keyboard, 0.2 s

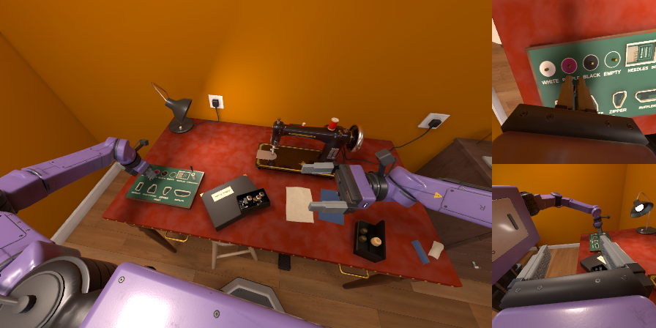R 155 361 226, -100 7 4, 4 -1 100, 94. L -429 650 467, 10 98 18, 88 0 -48, 10. Base. Camera 693, 0 78 63, 100 0 0

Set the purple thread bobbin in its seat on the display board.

L> z24
